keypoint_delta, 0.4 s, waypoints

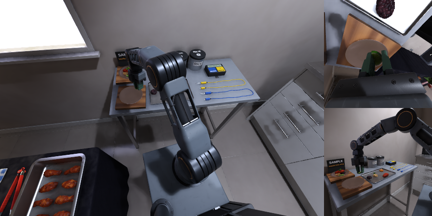R -143 549 534, 1 98 -19, 74 -13 -66, 20. Base. Camera 645, 0 83 56, 100 0 0

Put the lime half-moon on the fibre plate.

R456507472525500497480494482
